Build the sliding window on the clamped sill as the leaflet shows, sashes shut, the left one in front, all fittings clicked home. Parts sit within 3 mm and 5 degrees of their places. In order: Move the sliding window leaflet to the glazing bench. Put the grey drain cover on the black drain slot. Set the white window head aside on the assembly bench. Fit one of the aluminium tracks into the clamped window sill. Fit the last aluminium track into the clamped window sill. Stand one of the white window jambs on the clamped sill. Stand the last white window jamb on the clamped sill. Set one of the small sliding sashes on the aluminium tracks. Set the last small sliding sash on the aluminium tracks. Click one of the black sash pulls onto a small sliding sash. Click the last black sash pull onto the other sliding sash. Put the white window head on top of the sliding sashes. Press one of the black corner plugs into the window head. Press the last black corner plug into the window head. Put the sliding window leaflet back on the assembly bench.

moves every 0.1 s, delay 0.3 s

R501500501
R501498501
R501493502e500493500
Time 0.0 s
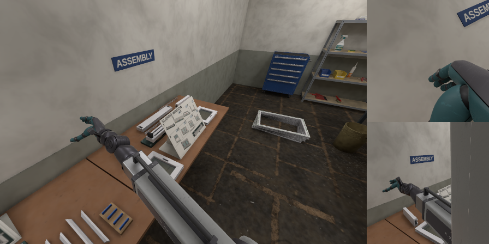C535 R385596375403522497490472595093t515490622i521603619m504605623r487605619l472601598e455601335 E481535

R501486502e500486500
R501480501e500480500
R501477501e499477500
R500475501e499476500
R500479501e499480500
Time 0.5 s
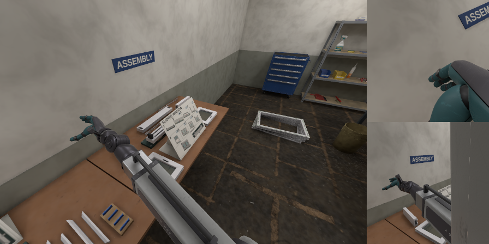C535 R386599375403522497491472595093t515490622i521603619m504605623r487605619l472601598e456605334 E481535

R501485501e500485500
R501482502e500482500
R501481502e500481500
R501483501e500483500
R501481501e500481500
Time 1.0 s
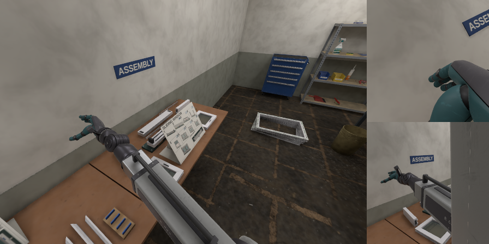C535 R385592378403522497490472595093t515490622i521603619m504605623r487605619l472601598e455598338 E481535

R501480501e500480500
R501479502e500479500
R501482502e500482500
R501484501e500484500
R501486501e500485499
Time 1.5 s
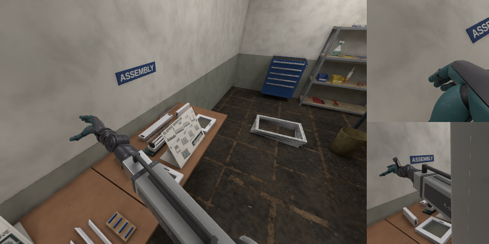C535 R386597377403522497491472596093t515490622i521603619m504605623r487605619l472602598e456603336 E481535

R501491501
hold
hold
hold
hold
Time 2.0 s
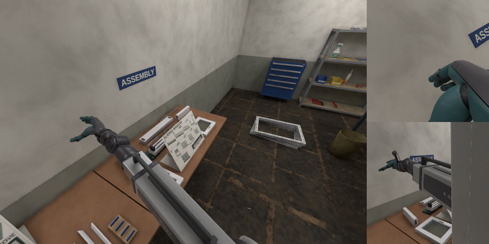C534 R386598377403522497491472595093t515490622i521603619m504605623r487605619l472602598e457603337 E481535

R501500502
Rr500499500
Ri501500500m501500500r500485503l500495503
Ri502500500r500456498l502473507
Ri502500500m502500500r503435474l506447497
Rr504445459l509442476
Rr503472466l507461470
Rr502492480l504484477
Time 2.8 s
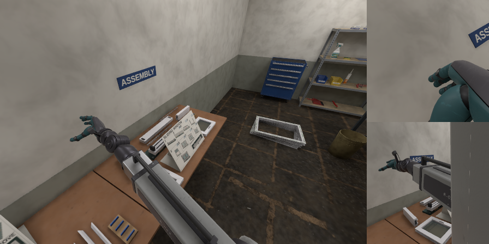C534 R386598377403522497490472595093t515490622i522603619m505605623r487587622l472593603e457603337 E481535

Rr500498493l502496491
R501500502t500502500i500499500m500499500r500499495l502497493
R504502506501501498500t500505500i500496501m500495500l502498495
R509504511503502495500t500508500i500493502m500492500
R515507518505503492500t500510500i500491503m500490500
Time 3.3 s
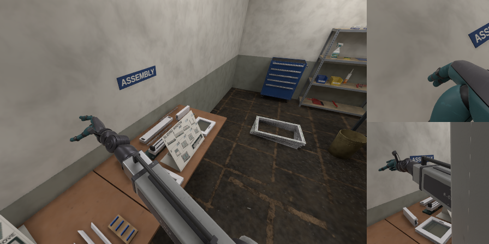C534 R386598377403522497490472595093t515490622i523603619m506605623r491532581l480534576e457603337 E481535

R520510524507504489500t500511500i500491503m500489500
R524513527508504486500t500511500i500491502m500489500
R528514529508505485500t500511500i500492501m500489500
R530514530508506485500t500509500i500491501m500489500
R532514530507506484500t500507500i500490500m500489500
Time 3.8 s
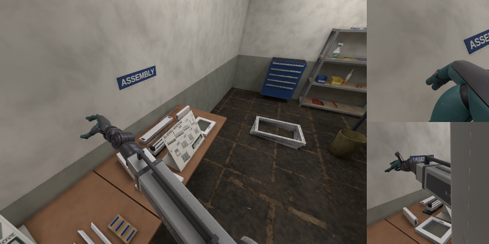C534 R392601384406534503491466593077t515501622i523594622m506594623r491532578l481532571e460602341 E481535

R534514530507506484500t500505500i500490500m500495500
R535513529506506484500t500505500m500495500
R537513528505506484500t500505500i500499500
R539512528505506483500t500500499i500498500
R540511527505506483500t500500499
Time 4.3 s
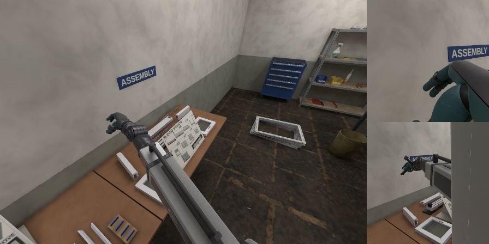C534 R409610401420558519488455589048t515515622i523579623m506578623r491532578l481532571e470601349 E481535

R541510526504506483500t500501500
R542508525504506483500
R543506524503506484500i500498500m500498500r500499499
R541500524502505484500i501500500m501500500r500499500
R539494525500503485500m500501500
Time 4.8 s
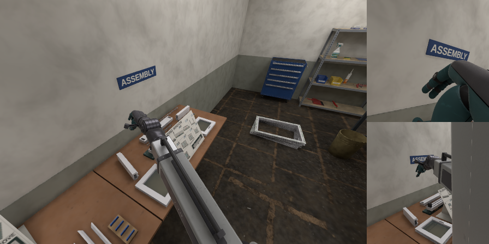C534 R431618416444577532482452586042t515518622i523575623m506575623r491532578l481532571e480600357 E481535

R536493526497499488500i500501500m500501500
R533494526495496492500
R526496521496496496500
R518498514497497498500
R510499507
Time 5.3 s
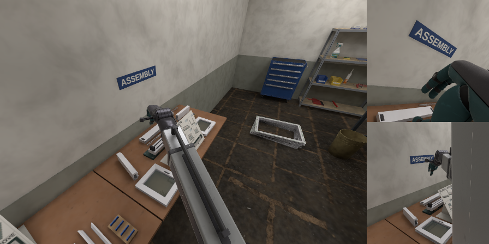C534 R454618429469588536474456586041t515519622i524575623m506575623r491531579l481532571e490593367 E481535

hold
R500500501500500499500
hold
R500500501500500500500
B502496504
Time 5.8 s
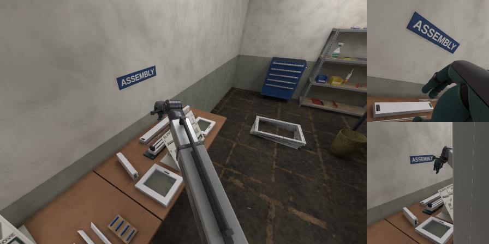C535 R463617435471591530468462586041t515519622i523575623m506575623r491531579l481532571e497589375 E481535

B505489511
B509481519
R503501503 B513473527
B517466534
B521460541
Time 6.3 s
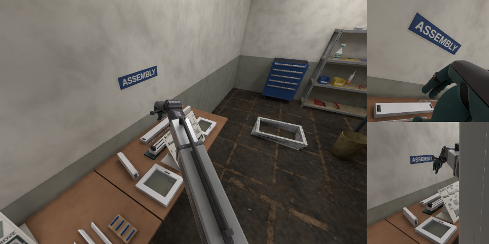C534 R462616436472591530467462586041t515519622i523575623m506575623r491531579l481532571e497589376 E481535

B524454548
B527450553
B529445557
B531442559
B532441561
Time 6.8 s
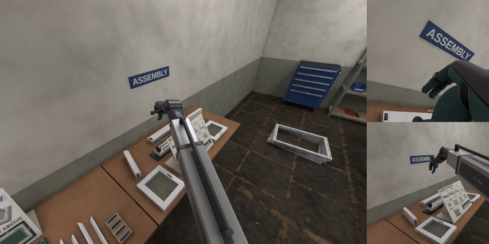C535 R463619436472591529466462586041t515519622i523575623m506575623r491531579l481532571e499592377 E481535

B532440562
B531441562
B531443560
B529446556
B527449552
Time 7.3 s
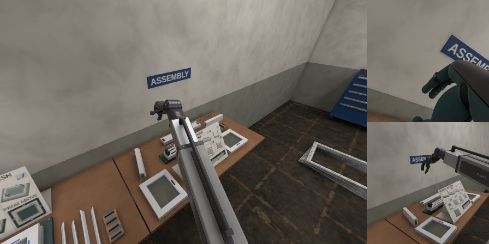C535 R459615438471591529466462586041t515519622i523575623m506575623r491531579l481532571e495587379 E481535

B524453548
B521459542
B518466535
B513473528
B509481520
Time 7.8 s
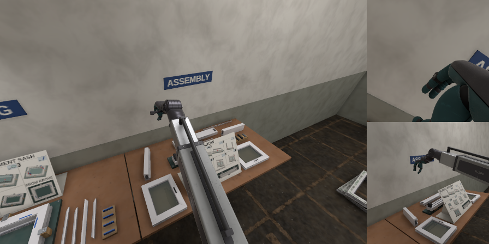C535 R460617434471591529466462586041t515519622i523575623m506575623r491531579l481532571e495589375 E481535

B505489511
hold
hold
hold
hold
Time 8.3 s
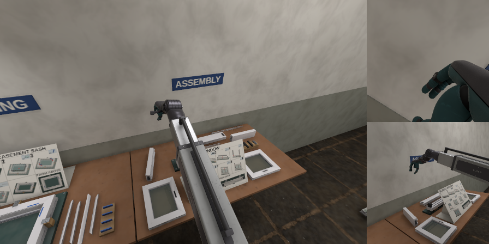C535 R461612434472591530468462587041t515519622i523575623m506575623r491531579l481532571e495585373 E481535

hold
R509501501502500498500
R519501501504500496500
R531502501505500494500
R540504500506499492500
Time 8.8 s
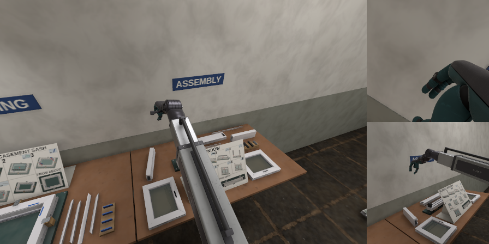C535 R461612434472591530468462587041t515519622i523575623m506575623r491531579l481532571e495585374 E481535

R546508498504497491500
R547512497500495492500
R545518497493496492500
R543524498487498492500
R543526497485500492500
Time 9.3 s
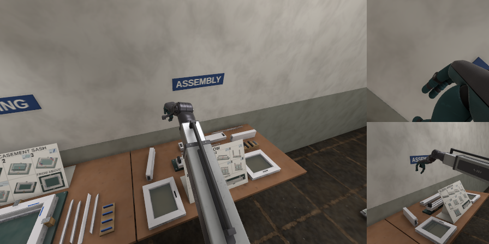C535 R480614433483591538461459582041t515519622i523575623m506575623r491531579l481532571e508587370 E481535

R543525495484502492500
R543524493484503492500
R543523491484504492500
R543522488484504492500
R543520487483504493500
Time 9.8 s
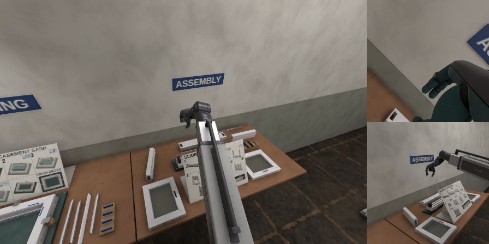C535 R504627430495598517454483587041t515519622i523575623m506575623r491531579l481532571e525589375 E481535

R543519485483505494500
R542518483483505494500
R538517482485505494500
R533516482487505495500
R524513486490503496500
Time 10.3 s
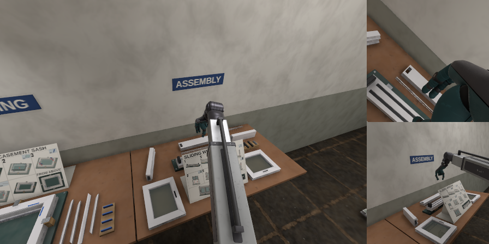C535 R529639421507599487460515590041t515519622i523575623m506575623r491531579l481532571e539591380 E481535

R514511491493502497500
R506507496
hold
hold
hold
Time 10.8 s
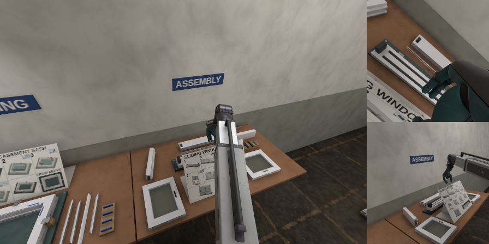C535 R545647412512593466468537587041t515519622i523575623m506575623r491531579l481532571e548595382 E481535

hold
hold
R499500502
hold
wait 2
R503504501
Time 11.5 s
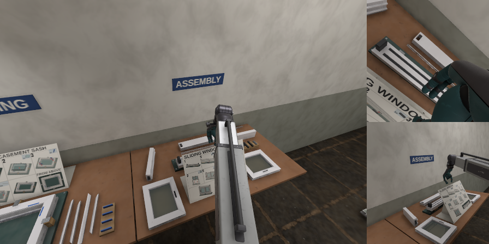C535 R545647412513593465468537587041t515519622i523575623m506575623r491531579l481532571e547595382 E481535

R505509500
R505511500
R505511499
R504513497
R502513496
R501510497
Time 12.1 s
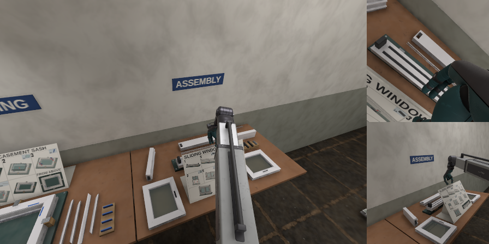C535 R547650412513593465468537587041t515519622i523575623m506575623r491531579l481532571e549598382 E481535

R501507498
R501504500
R500502501
hold
hold
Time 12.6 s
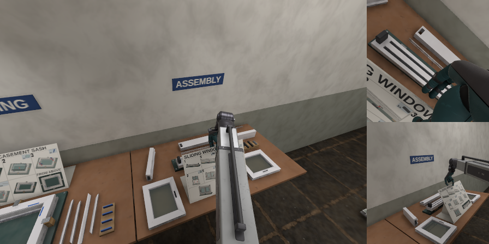C535 R548656410513593465468537587041t515519622i523575623m506575623r491531579l481532571e550603380 E481535

Rt500502500i500496500m500498500
Rt500505500i500493500m500495500
Ri500493500m500495500
Rt500505500i500493500m500495500
Rt500504500i500493500m500495500
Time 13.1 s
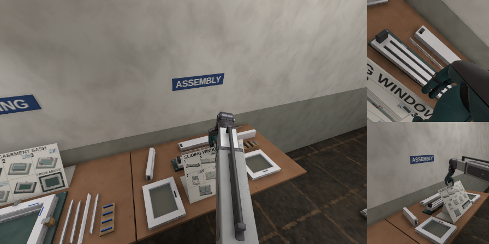C535 R548657410513593465468537587038t515520622i523573623m506574623r491531579l481532571e550603380 E481535

Rt499504500i500493499m500495500
Rt499505500i500494499m500495500
Rt500505500i500496499m500495500
Rt500505500m500495500
Rt500505500i500498500m500495500
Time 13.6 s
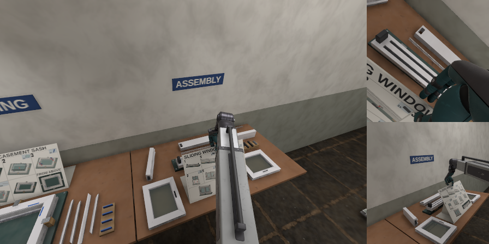C535 R548657410513593465468537587021t515527622i524561623m506566623r491531579l481532571e550603380 E481535

Rt500505500i500501500m500495500
Rt500505500m500495500
Rt500500499i500498500m500494500
Ri500496499m500494500
Ri500496499
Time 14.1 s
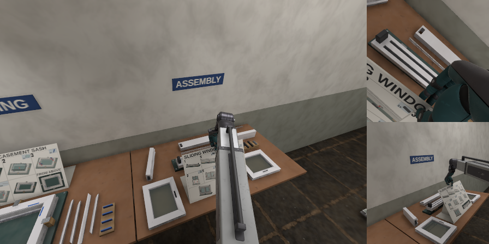C535 R548657410513593465468537587010t515533623i524559622m506558623r491531579l481532571e550603380 E481535

Ri500496499
Ri500497499
Rt500505499i499500500m500498499r500500499
Rt502518494i498495498m499491495r500500497l501500498
Rt504531485i497488495m498484491r500499496l502499496
Rt506539476i496482491m498480486r500499496
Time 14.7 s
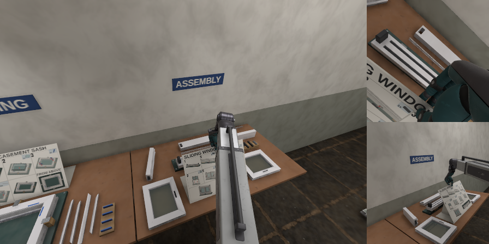C535 R548657410513593465468537587005t515533622i524553621m506551623r491531579l481532571e550603380 E481535

Rt506536477i497484493m498479486r500499496l502500496
Rt506536477i496483492m497477485r500499496l502500496
Rr500499496l501500496
Ri496484492r500499496l501499496
Rt506537477r500499496l500499496
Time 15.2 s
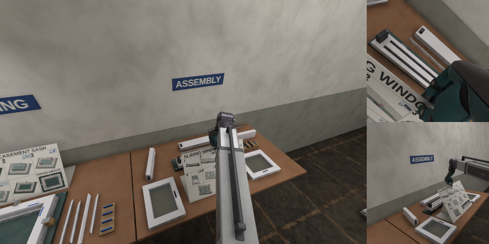C535 R548657410513593465468537587000t515538620i523550620m506550622r491530574l483531565e550603380 E481535

Rr500499496l501500496
R500500500501501501500r500499496
R501498496502501501500r500500496l500501498
R503495491504500501500
R505493486506500502500r500500497
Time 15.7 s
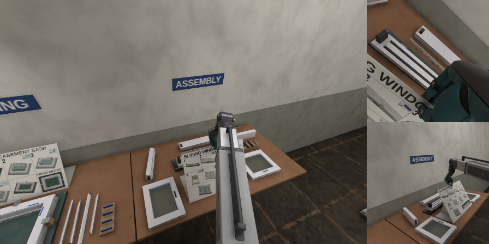C535 R548657410513593465468537587000t515538621i523550620m506549623r492528569l484531559e550603380 E481535

R506491483507500503500
R507491482507500503500t506536477r500500497
R507492481507500503500
R507493481507500502500
R507494482507500502500
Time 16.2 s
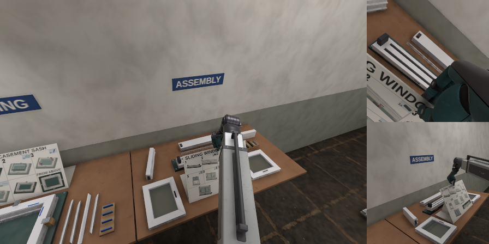C535 R550653403509596475467527591000t515538621i523550620m506549623r492528565l483531557e553602370 E481535

R505496490504500502500
R502499498
hold
hold
hold
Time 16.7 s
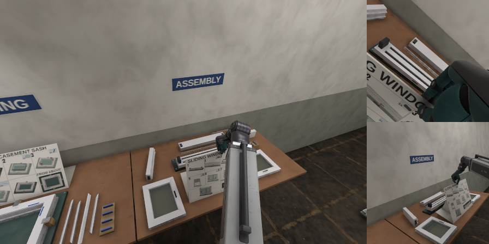C535 R553650395505599486466515593000t515538621i523550620m506549623r492528565l483531556e557601355 E481535

hold
R502500501 B500501500
R504500502 B500503501
R504500503 B500505501
R505500503 B500506500
R507500503 B500508500
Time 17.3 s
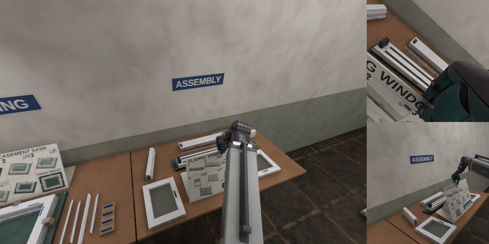C535 R554650395505599485466515593000t515538621i523550620m506549623r492528565l483531556e557601355 E481535

R509500504t505536478m497477484 B500509500
R509500504 B500510500
R511500505 B500512500
R513500505 B500513500
R513500506 B500514500
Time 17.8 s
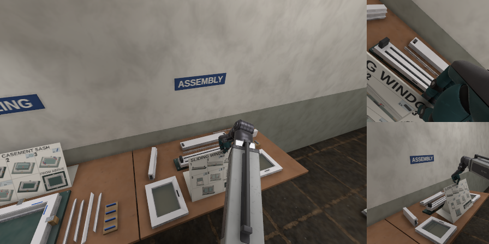C535 R557654396505599485466515593000t515538621i523550620m506549623r492528565l483531556e560604356 E481535

R514500506 B500515500
R514500506 B500515500
R515500506 B500515500
R515500507 B500516500
R516500507 B500516500
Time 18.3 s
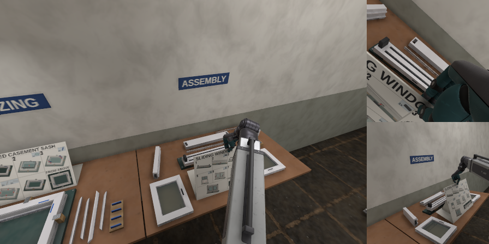C535 R566655400505599485466515593000t515538621i523550620m506549623r492528565l483531556e568605360 E481535

R515499506 B500516500
R515499506 B500516500
R514500506 B500516500
R514500506 B500515500
R513500506 B500514500
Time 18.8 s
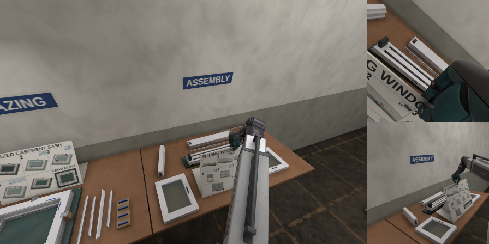C535 R572655403505599485466515593000t515538621i523550620m506549623r492528565l483531556e573606363 E481535

R513500506 B500514500
R512500505 B500513500
R510500504 B500511500
R510500504t505535478m497476483 B500510500
R509500504 B500509500
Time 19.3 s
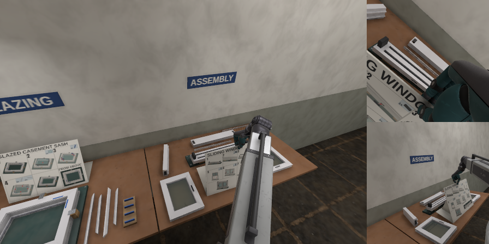C534 R585653405505599485466515593000t515538621i523550620m506549623r492528565l483531556e585603366 E481535

R507500504 B500508500
R506500503 B500506500
R504499502 B500505500
R503499502
hold
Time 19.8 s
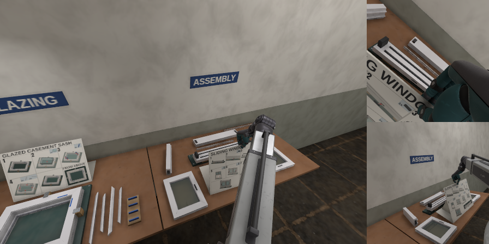C535 R588655407505599485466515593000t515538621i523550620m506549623r492528565l483531556e587605368 E481535

hold
R501499496502500500500
R502498491503500501500
R504497486505500502500
R505496485506500502500
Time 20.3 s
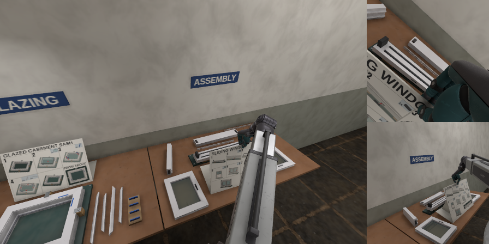C535 R591657411505599486464515592000t515538621i523550620m506549623r492528565l483531556e590608373 E481535

R503495487505500502500
R502493491503500501500
R501489496502500500500
R500485499
R500484501
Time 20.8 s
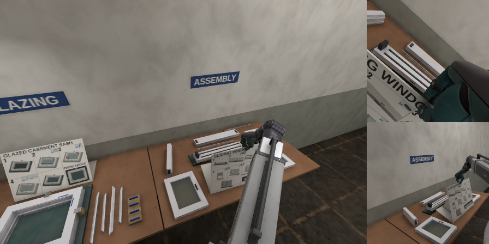C535 R593655404502600495463505593000t515538621i523550620m506549622r492528565l483531556e593608362 E481535

R499487501
R499493501
hold
hold
hold
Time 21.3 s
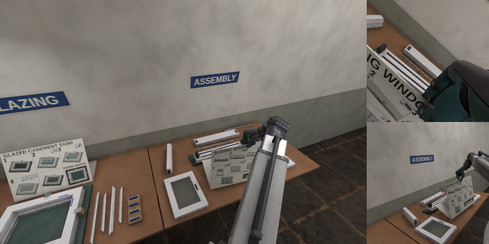C535 R593648404502600496463504593000t516538621i523551620m506548622r492528565l483531556e593603360 E481535

R497492501
R494484501
R487478501
R479475501
R473475502t504535479i496482491
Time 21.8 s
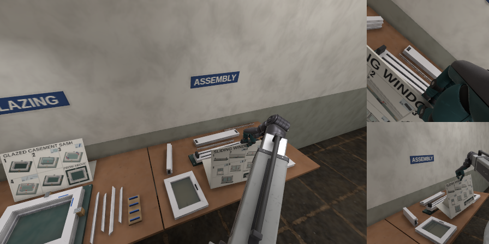C535 R592646404502600496464504593000t516538621i523551620m506548622r492528565l483531556e593601360 E481535

R470477502
R468479502
R466481502
R465483502500499501500
R465484501
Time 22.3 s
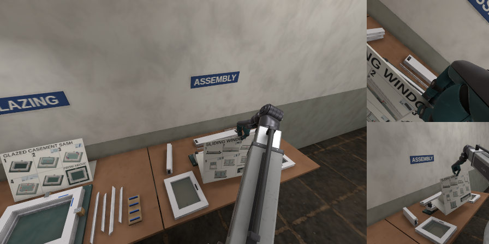C535 R580633404502600496464504593000t516538621i522551620m506548622r492528565l483531556e583591360 E481535

R465484501
R465485502
R464486503
R464487503
R464488502
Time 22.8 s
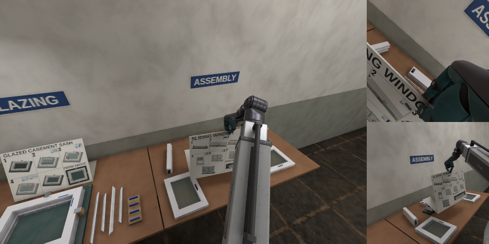C535 R560624404502600496463504593000t516538621i522551620m506548622r492528565l483531556e568584360 E481535

R464488502500501500500
R464488503
R464489503500500501500
R464489503
R464489502
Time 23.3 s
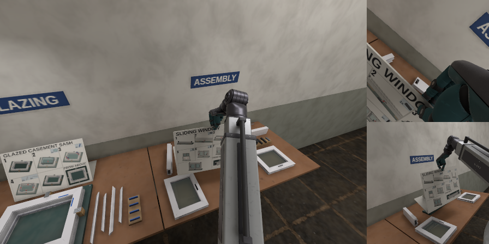C535 R540617404502600496464504593000t516538621i522551620m506548622r492528565l483531556e551578360 E481535

R463489502500501501500t503535479
R463489502
R464489502
R464489501
R464489500
